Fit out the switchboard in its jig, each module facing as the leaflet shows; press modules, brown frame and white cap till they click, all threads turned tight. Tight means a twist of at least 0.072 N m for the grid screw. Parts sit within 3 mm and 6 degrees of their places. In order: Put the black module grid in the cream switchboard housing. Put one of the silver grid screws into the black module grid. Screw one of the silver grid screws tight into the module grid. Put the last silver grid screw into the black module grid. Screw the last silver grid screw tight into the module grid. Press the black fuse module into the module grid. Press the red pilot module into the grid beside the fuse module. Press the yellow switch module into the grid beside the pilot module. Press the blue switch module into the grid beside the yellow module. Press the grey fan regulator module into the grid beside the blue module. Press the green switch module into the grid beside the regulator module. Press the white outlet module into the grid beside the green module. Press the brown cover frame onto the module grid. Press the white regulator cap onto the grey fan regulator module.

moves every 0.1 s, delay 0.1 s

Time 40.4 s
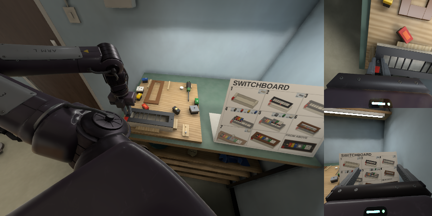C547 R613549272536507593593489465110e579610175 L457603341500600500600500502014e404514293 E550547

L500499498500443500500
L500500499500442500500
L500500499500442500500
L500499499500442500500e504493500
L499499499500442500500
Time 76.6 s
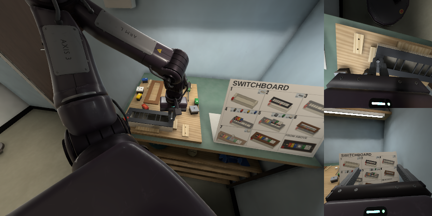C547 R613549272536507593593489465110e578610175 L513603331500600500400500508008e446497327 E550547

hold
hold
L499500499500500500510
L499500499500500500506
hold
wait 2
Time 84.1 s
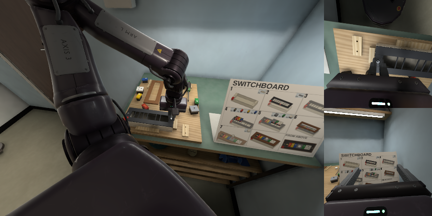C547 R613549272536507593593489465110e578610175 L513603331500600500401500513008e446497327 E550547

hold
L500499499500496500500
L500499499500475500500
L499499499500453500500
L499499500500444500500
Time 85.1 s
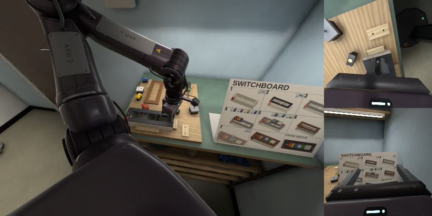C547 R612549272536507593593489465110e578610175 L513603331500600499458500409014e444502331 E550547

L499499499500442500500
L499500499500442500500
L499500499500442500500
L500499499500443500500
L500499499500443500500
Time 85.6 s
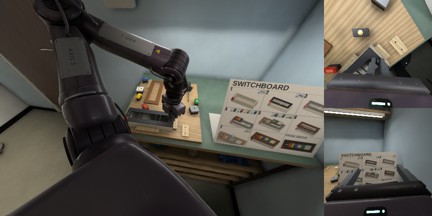C547 R612549272536507593593489465110e578610174 L513603331500600500562500422014e443507334 E550547

L499499499501442500500
L499499499501442500500
L499500499500442500500e500508505
L500500500500442500500
L500499500500443500500
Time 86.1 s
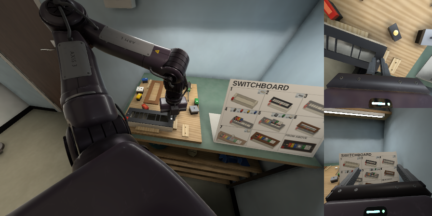C547 R612549272536507593593489465110e578610175 L513603331500600500598500520014e442510336 E550547

L499499499500443500500e502497499
L499499498500442500500
L499499499500442500500
L499500499500442500500
L500500499500443500500
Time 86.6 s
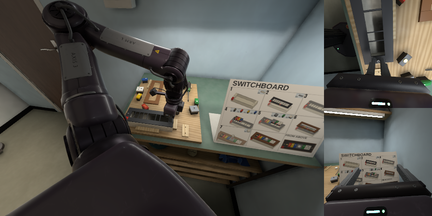C547 R612549272536507593593489465110e578610175 L513603331500600500526500597014e442511336 E550547

L500499499500442500500e503495498
L499499499500442500500
L499499499500446500486e501498499
L499499499500467500500
L500499500500489500500
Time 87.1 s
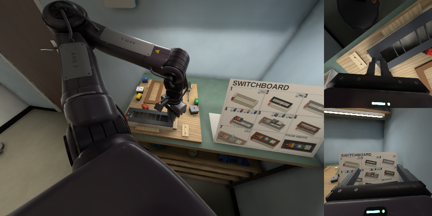C547 R612549272536507593593489465110e578610175 L513603331500600500427500568014e442511336 E550547

hold
hold
hold
L499499499500504500500
L499500499500524500500
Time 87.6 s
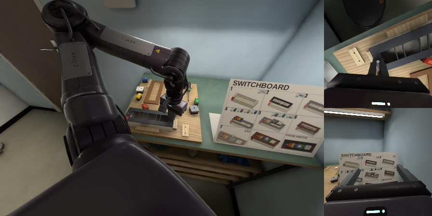C547 R612549272536507593593489465110e578610175 L513603331500600500420500560008e442510336 E550547

L499500499500546499500
L499500499500556499500
L499500499500558500500
L499500499500558500500
L499500499500557500500
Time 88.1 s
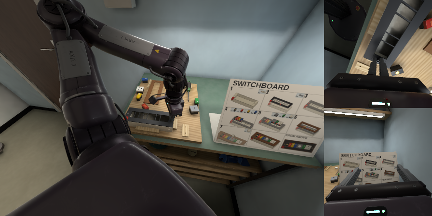C547 R612549272536507593593489465110e578610175 L513603331500600500489500599008e443508334 E550547

L499500499501558500500
L499500499500558500500
L499500499500557500500
L499500499500558500500
L499500499500558500500
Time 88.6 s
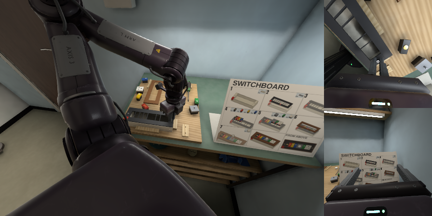C547 R612549272536507593593489465110e578610175 L513603331500600500584500555008e443504332 E550547

L499500499500558500500
L499500499500558500500
L499500499500558500500e503495498
L499500499500557500500
L499500499500558499500
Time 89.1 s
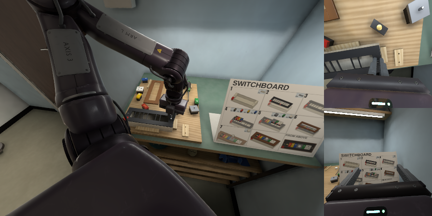C547 R612549272536507593593489465110e578610175 L513603331500600500586500449008e445500329 E550547

L499500499500558499500e503496497
L499500499500557500500e501501502
L499500499500558500500
L499500499500558500500e503498499
L499500499500557500500e501503503
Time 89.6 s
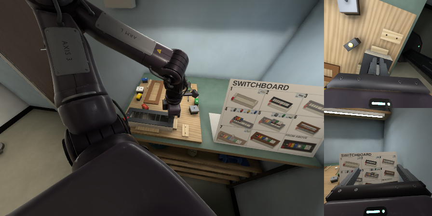C547 R612549272536507593593489465110e578610175 L513603331500600500493500400008e446498328 E550547

L499500499500558500500
L500500500500558500500
L500500500500557500500e502502503
L500500500500557500500e500506505
L499500500500554500500
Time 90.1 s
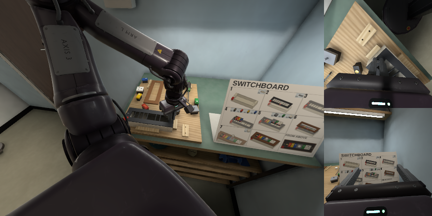C547 R612549272536507593593489465110e578610175 L513603331500600500408500461008e446498328 E550547

L499500499500534500500
L499500499
hold
L499500499500500500500
L499500499500500500510
L499500499500500500506
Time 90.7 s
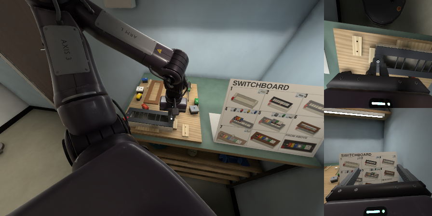C547 R613549272536507593593489465110e578610175 L513603331500600500401500512008e446497327 E550547

hold
hold
L500500499500496500500
L500500500500475500500
L499500500500453500500
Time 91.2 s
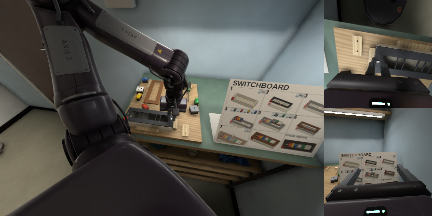C547 R613549272536507593593489465110e578610175 L513603331500600500400500505014e446497328 E550547

L499500500500444500500
L499500499500443500500
L499500499500442500500
L499500499500442500500
L499500500500442500500
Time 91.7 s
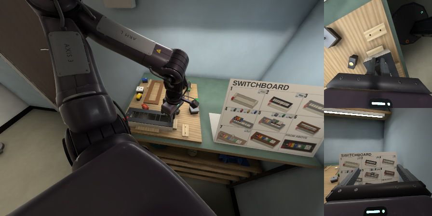C547 R613549272536507593593489465110e578610175 L513603331500600500447500415014e444502330 E550547

L499500500500442500500
L499500499500442500500
L499500499500442500500e500509507
L499500499500443500500
L499500499500442500500
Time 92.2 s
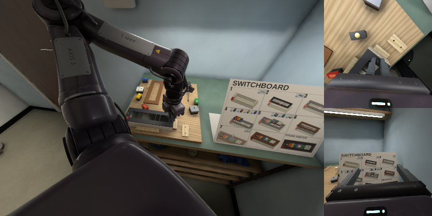C547 R612549272536507593593489465110e578610175 L513604331500600500553500415014e443506333 E550547

L499500499500442500500
L499500499500443500500
L499500499500442500500
L499500499500442500500
L499500499500442500500e501507504
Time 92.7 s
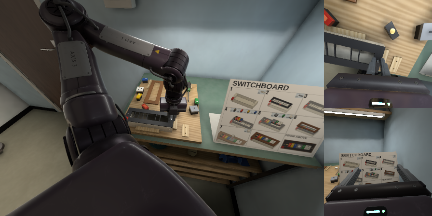C547 R612549272536507593593489465110e578610175 L513604331500600500600500509014e442510335 E550547

L500500499500442500500
L500500499500442500500
L500500499500443500500e503495498
L500500499500443500500
L499500499500442500500
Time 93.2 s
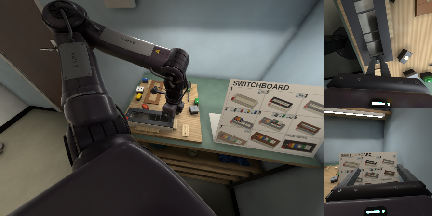C547 R613549272536507593593489465110e578610175 L513603331500600500537500593014e442511336 E550547

L499500499500442500500
L499500500500442500500
L499500500500442500500
L499500499500446500486
L500500499500467500500
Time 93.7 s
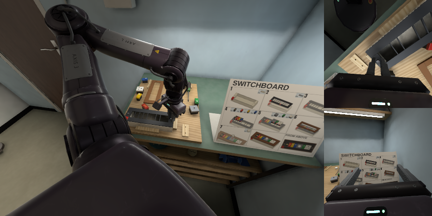C547 R613549272536507593593489465110e578610175 L513603331500600500434500575014e442512337 E550547

L500500499500489500500
L499500500500498500500
L499500500500504500500
L499500499500525500500
L499500499500547500500
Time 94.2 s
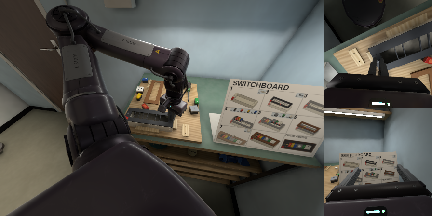C547 R613549272536507593593489465110e578610175 L513603331500600500425500566008e442513337 E550547

L499500499500556500500e502497499
L499500499500557500500
L499500499500557500500
L500500499500558500500
L500500499500558500500
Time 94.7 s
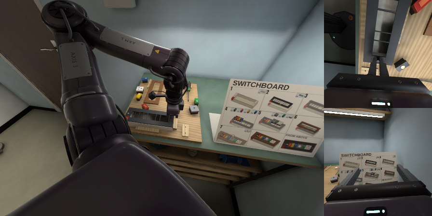C547 R613549272536507593593489465110e578610175 L513603331500600500521500598008e442511336 E550547

L499500499500558500500
L499500499500558500500
L499500499500558500500e503496499
L499500499500558500500
L499500499500558500500
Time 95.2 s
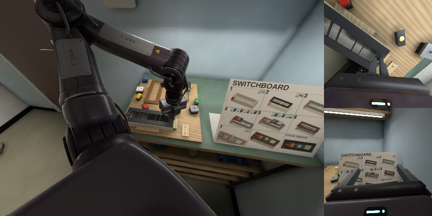C547 R613549272536507593593489465110e578610175 L513603331500600500597500524008e443508334 E550547

L499500499500558500500
L499500499500558500500
L499501499500558500500
L499501500500558500500
L499501500500558500500
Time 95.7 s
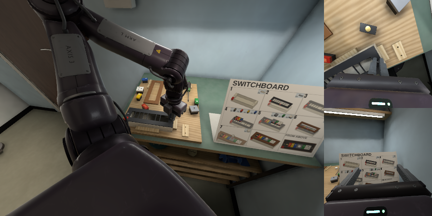C547 R613549272536507593593489465110e578610175 L513603331500600500565500424008e444503332 E550547

L499501500500558500500
L499501499500558500500
L499501499500558500500
L499501499500558500500
L499501500500558500500e502501501
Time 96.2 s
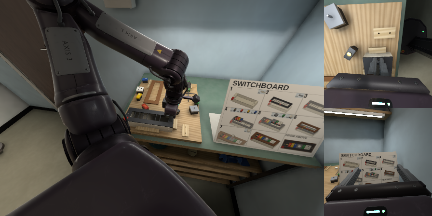C547 R613549272536507593593489465110e578610175 L513603331500600500461500408008e446499328 E550547

L499501500500557500500e500506505
L499501500500557500500
L499501500500558500500
L499501499500554500500
L499501499500533500500
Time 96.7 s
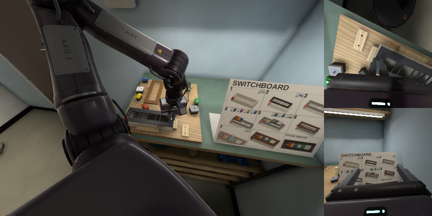C547 R613549272536507593593489465110e578610175 L513603331500600500400500493008e446497327 E550547

L499501499500512500500
hold
hold
L499501500500499500510
L499501500500499500506
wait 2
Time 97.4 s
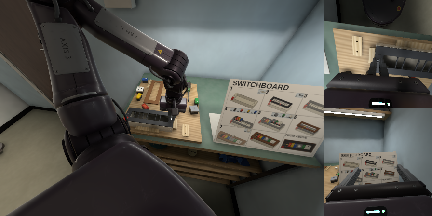C547 R613549272536507593593489465110e578610175 L513603331500600500401500513008e447496326 E550547

L500501499500496500500
L500501499500475500500
L500501499500453500500
L499501500500444500500
L499501500500442500500
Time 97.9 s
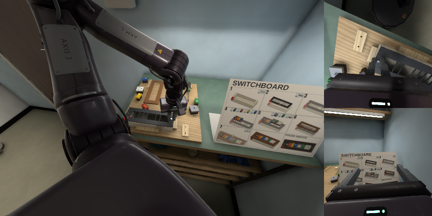C547 R613549272536507593593489465110e578610175 L513603331500600500403500476014e446497328 E550547

L498501500500442500500
L499501500500442500500
L499501499500442500500
L499501499500442500500e499510508
L498501499500442500500
